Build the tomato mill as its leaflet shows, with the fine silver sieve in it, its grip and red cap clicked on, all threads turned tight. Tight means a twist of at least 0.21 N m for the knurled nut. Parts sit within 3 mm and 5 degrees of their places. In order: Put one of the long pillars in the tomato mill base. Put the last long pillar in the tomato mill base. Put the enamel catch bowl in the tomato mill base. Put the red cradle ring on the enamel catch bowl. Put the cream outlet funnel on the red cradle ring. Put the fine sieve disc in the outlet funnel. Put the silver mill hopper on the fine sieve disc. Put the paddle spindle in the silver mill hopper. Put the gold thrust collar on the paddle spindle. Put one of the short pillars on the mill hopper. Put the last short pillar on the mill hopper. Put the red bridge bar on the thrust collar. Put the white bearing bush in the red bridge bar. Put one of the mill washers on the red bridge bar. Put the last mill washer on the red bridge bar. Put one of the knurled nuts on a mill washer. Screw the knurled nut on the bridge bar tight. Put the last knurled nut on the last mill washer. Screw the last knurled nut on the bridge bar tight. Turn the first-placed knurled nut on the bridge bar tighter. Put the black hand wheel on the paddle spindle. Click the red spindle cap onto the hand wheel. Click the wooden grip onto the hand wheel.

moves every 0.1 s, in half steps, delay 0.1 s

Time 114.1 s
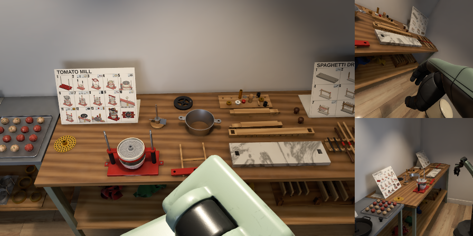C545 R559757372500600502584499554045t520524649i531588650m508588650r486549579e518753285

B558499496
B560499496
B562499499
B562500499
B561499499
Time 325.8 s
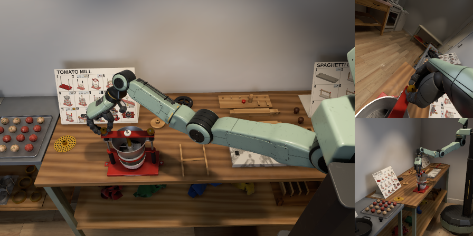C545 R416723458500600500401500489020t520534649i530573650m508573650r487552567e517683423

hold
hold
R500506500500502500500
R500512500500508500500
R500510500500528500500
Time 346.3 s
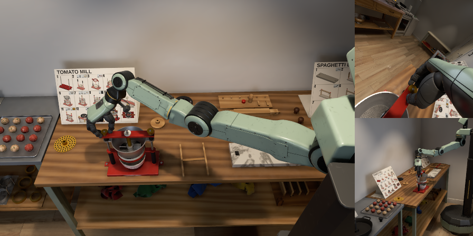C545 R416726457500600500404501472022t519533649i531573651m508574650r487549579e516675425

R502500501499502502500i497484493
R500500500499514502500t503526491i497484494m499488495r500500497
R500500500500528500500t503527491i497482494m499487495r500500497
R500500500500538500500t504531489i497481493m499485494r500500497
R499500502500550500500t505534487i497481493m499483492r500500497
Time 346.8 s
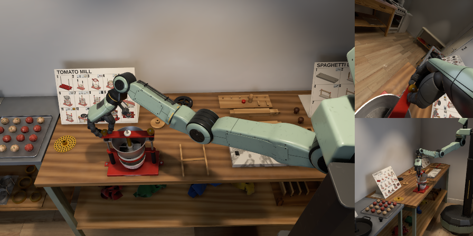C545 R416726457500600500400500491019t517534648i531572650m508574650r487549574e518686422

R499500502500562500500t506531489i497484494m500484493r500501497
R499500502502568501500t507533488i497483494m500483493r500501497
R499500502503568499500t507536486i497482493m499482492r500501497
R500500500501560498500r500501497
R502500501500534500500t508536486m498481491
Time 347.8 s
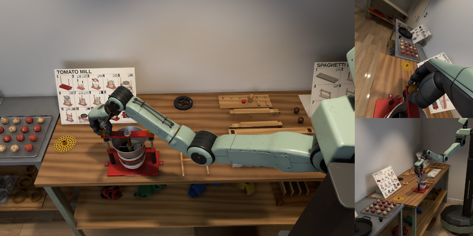C545 R416726457500600500416500555019t517535648i532571650m508574650r487551567e518697411

R501500503500546500500t509536486
R502500501501558498500
R502500501501566498500
R502500501500564500500
R502498501500554500500
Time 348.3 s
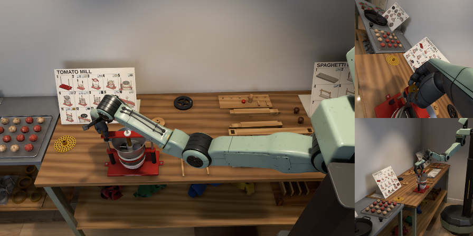C545 R416726458499600500456500590018t518535648i532571650m508574650r487551567e512691404

R504498501501546498500t508534488i496484494m499482492
R504498501501538498500
R504498500500522500500t505534486i496483493m499481491
hold
hold
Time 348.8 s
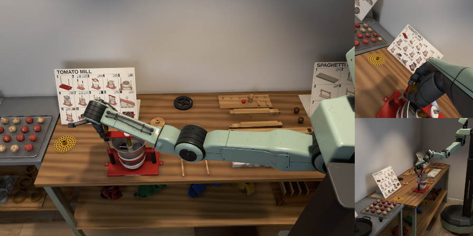C545 R416726458499600500483500598017t522536648i532570650m508574650r487551567e507680402

Rt502525492i497488496m499486494
R503500499498496499500t500507498i499497499m500496498
R503500499498488499500t500499500i500501500m499500500
R504500500500480500500m500501500
R503500499500466500500t499500500
R503500499500452500500t499500500i499500500m500501500
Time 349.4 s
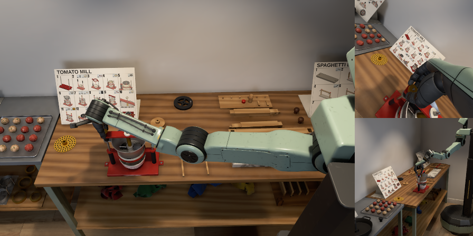C545 R416726458500600500472499596022t523534649i533573650m508576650r487551567e510687403

R503500499500444500500t498497500i499502500m500503500
R503500499498440499500t498494499i500509499m500508499r500498504
R500500500498434499500t497491499i500513498m500510499r500497507
R499500497497428501500t498495500i499512499m500506500r500498509
R501500498499426502500t499499500i499505500r500499507
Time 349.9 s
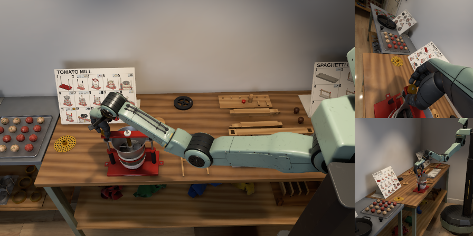C545 R416726458501600501425500566039t520526648i532583649m508584649r487549572e517697410

R501498498499426502500t500502501i499500501r500500505
R501498498497426501500t500502500i499498501r500500503
R500498500497434501500r500500502
R500498500499450504500i500499500
R500498500499460504500
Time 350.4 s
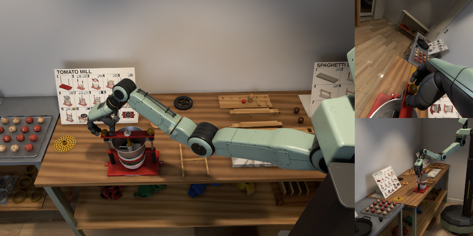C545 R416726458501600501400501508039t520527648i530585650m508585650r487549579e519691419

R500498500497464501500
R500500500497464501500
R500500500499464502500
R500498500499476502500
R500498500500490500500
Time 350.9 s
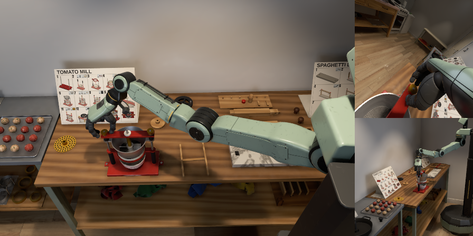C545 R416726457500600500403500474038t520528648i531585650m508585650r487549579e517677425

R500498500500498500500
hold
Ri500499500m500499500
Rt499503500i500496500m500496500
Rt499504500i500495500m500495500
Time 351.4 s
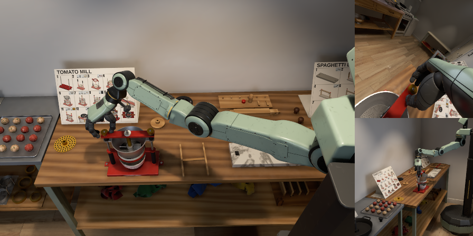C545 R416726458500600500404500472037t520528648i531584650m508584650r487549579e517676425

Ri500495500m500495500
Rt500504500i500495500m500495500
Ri500495500m500495500
Rt500503500i500495500m500495500
Rt500498500i500495500m500495500
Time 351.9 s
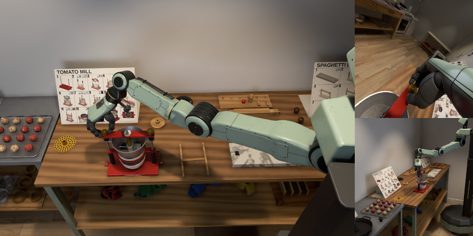C545 R416726458500600500404500472024t519533649i531576650m508576650r487549579e517676425

Rt500498500i500495500m500499500
Rt501509498i499496499m500496498
Rt502524493i498490496m499490495r500500497
Rt504536487i497484493m499484492
Rt504535487i497483493m499484492r500500496
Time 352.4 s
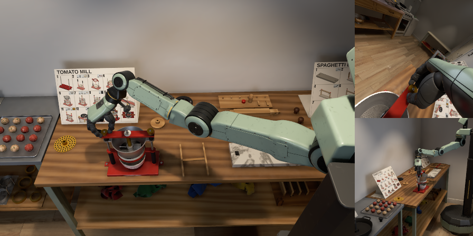C545 R416726458500600500404500472020t520535648i531573650m508574649r487549577e517676425

R500500500500512500500m499483492r500500497
R500498500500528500500m499483493r500500497
R500498500500540500500r500500497
R499498502500552500500t503530489i498486495m499484493r500501497
R499500502500562500500t504525492i498490496m499486494r500501497
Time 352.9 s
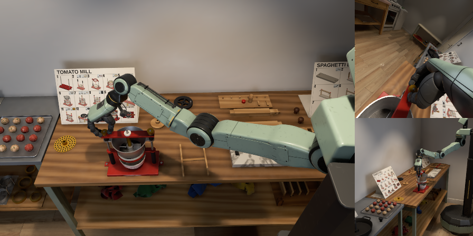C545 R416726457500600499400500502018t517535648i530571649m509575650r487549572e519690420

R499500502502566501500t506530490i498488496m498483493r500501497
R501500503502568501500t507533488i498487495m498482492r500501497
R501498503500560500500t507530490i498488496m498483493r500501497
R501498503501534498500t506523493i498491497m499486494
Rt506526491i498490496m499484493r500501498
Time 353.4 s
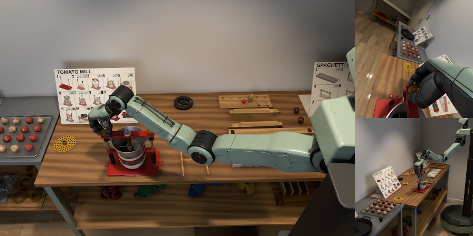C545 R416726457499600500415500552018t517535648i531571649m508575650r487551568e518698411

R501498503500502500500t507530489i498488495m499483492
Rt507533487i497486494m499481491
Rt507534487r500501500
R501498503500506500500
R503498503500526500500
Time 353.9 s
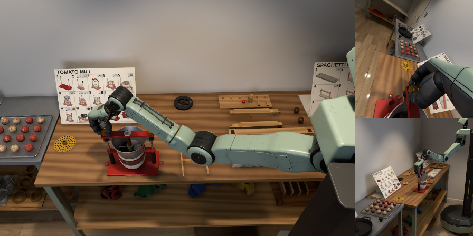C545 R416726457499600500416500555018t517535648i530570649m508575650r487552567e518697411

R503498503500546500500
R501500503501560498500
R503500503501566498500
R504498501500564500500
R504498501500554500500
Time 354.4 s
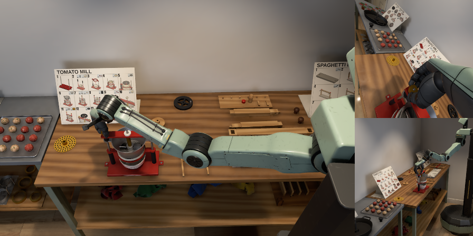C545 R416726458499600500457500590018t517536648i530570649m509575650r487552567e512691404

R504498501501546498500
R504498501501538498500t509534487i498487495
R506498502501522498500
R508498501500508500500t513534487i498489496m498479490
hold
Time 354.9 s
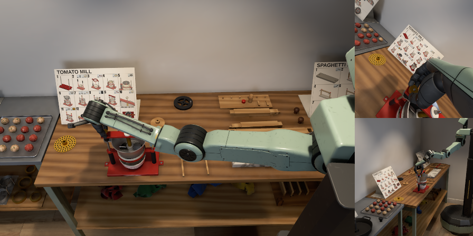C545 R415726458499600501482499598018t514536648i531569648m509576650r487552567e507680402

hold
R506498500498500499500t510524492i498493497m498484493
R506498500498498499500t502507498i499498499m500495498
R506498500498492499500t499500500i500500499m501500500
R506498500500482500500t499499500i500501500m501501500
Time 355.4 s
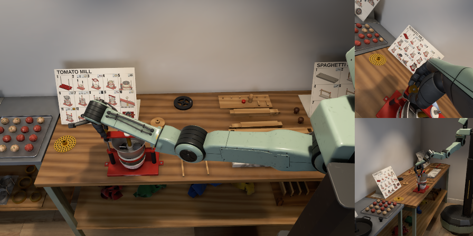C545 R415726458500600500479500598020t515535648i531570649m509577650r487552567e508682403

R504500500500466500500
R504500500498452499500t500500499m500501500
R503500499498446499500t499498500i500502500m500503500
R503502499500440500500t501495500i500509500m500507500r500498504
R501502498500432500500t503493501i500513500r500498506
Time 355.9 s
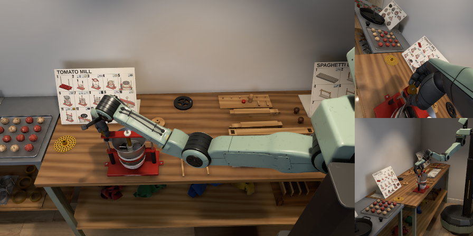C545 R416726458500600501439500580028t514531648i531575649m509581650r487552568e514695406

R500500496498426499500t504495501i499512500m499504500r500499506
R501500498497424501500t503499501i499505501r500499507
R501500498497426501500t502501500r500499506
R501498498499428502500r500498505
R501498498499436504500r500499503
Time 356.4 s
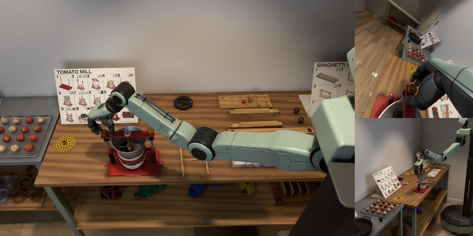C545 R416726458501600501403501523039t519527649i530585650m508585650r487549578e519694416

R500500500497450503500
R498498499497460501500
R499498497499462502500
R501500498499462502500
R502500501498466499500
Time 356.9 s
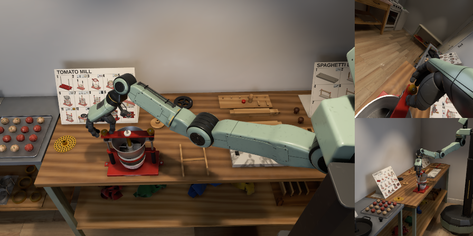C545 R416726457500600501402500482038t519528649i530585650m508585650r487548579e518683423

R500498500498478499500
R500498500499492502500
R501500498
hold
Rt500501500i500497499m500498499
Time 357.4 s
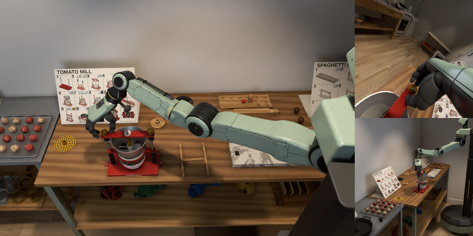C545 R416726457500600500404500472038t519528649i530585650m508585650r487548579e517677425

Rt500504500i500494499m500494499
Ri500494500m500495500
Rt500504500m500496500
Rt500504500i500496500m500496500
Rt500504500i500495500m500495500
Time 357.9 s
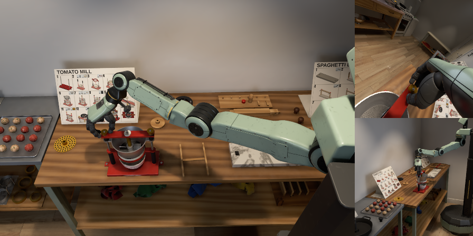C545 R416726457500600500404500472027t520532649i530578650m508578650r487548579e517677425

Rt500504500i500495500
Rt500499500i500495500m500501500
Ri500495500
Rt500506499i500498499m500496499
Rt502520495i499492497m500490497r500500498
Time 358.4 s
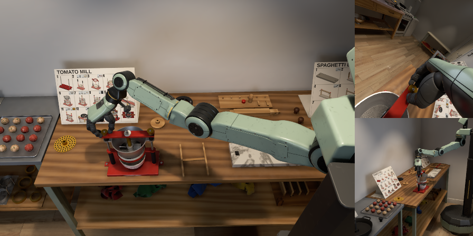C545 R416726457500600500404500472023t519533649i531573650m508577650r487548579e517677425

Rt502524493i498490496m499488496r500500496
R500500500500502500500t502524492i498489496m499488495
R500500500500516500500t502525492i498488496m499487495r500500496
R500498500500530500500t503527491i498487495m500486494r500500497
R498498499500542500500t504531488i497485494m500484493r500500497
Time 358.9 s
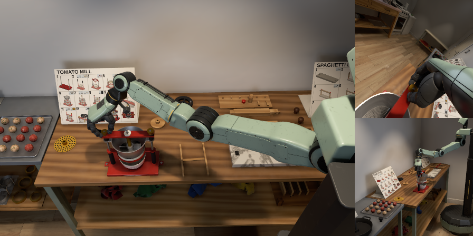C545 R416726457500600500401500484019t518536648i531572649m508576650r487548574e518684423

R497498501500556500500t506534487i497484494m499482492r500501497
R499498502500564500500r500501497
R499498504502568501500t512534487i497486495r500501497
R498498506503570499500t516534486i497488495r500501497
R500498506501558498500t520535487
